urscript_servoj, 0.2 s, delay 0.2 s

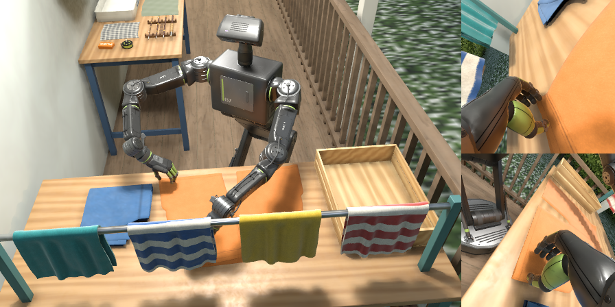R joints 83 40 -100 79 126 -72 -93, 461 -162 841, 0 1 -100, -51 86 1, 40, tips 15 19 124, 21 75 126, 4 74 126, -12 75 122, -27 77 109. L joints 72 16 -63 33 75 -49 -43, 724 188 837, 18 17 -97, -69 72 0, 40, tips 14 -19 124, 21 -74 126, 4 -75 125, -12 -75 122, -27 -77 109. Torso joints 390. Base. Camera 1426 765 2119, -64 -39 -66, -50 87 -3
servoj([1.4511, 0.7028, -1.7445, 1.3750, 2.2078, -1.2627, -1.6191]) # right
rq_move(149) # right
set_thumb([0.015, 0.019, 0.124]) # right
set_index([0.021, 0.075, 0.126]) # right
set_middle([0.004, 0.074, 0.126]) # right
set_ring([-0.012, 0.075, 0.122]) # right
set_little([-0.027, 0.077, 0.109]) # right
servoj([1.2500, 0.2831, -1.0948, 0.5758, 1.3033, -0.8514, -0.7484]) # left
rq_move(149) # left
set_thumb([0.014, -0.019, 0.124]) # left
set_index([0.021, -0.074, 0.126]) # left
set_middle([0.004, -0.075, 0.125]) # left
set_ring([-0.012, -0.075, 0.122]) # left
set_little([-0.027, -0.077, 0.109]) # left
set_torso([0.390])
set_base([0.000, 0.000, 0.0000])

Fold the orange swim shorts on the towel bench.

servoj([1.4231, 0.6952, -1.7432, 1.3588, 2.1969, -1.2486, -1.6361]) # right
rq_move(148) # right
set_ring([-0.012, 0.076, 0.122]) # right
servoj([1.2425, 0.2508, -1.0752, 0.4960, 1.3222, -0.8270, -0.8173]) # left
set_thumb([0.015, -0.019, 0.124]) # left
set_index([0.021, -0.073, 0.125]) # left
set_middle([0.004, -0.074, 0.126]) # left
set_ring([-0.012, -0.076, 0.122]) # left
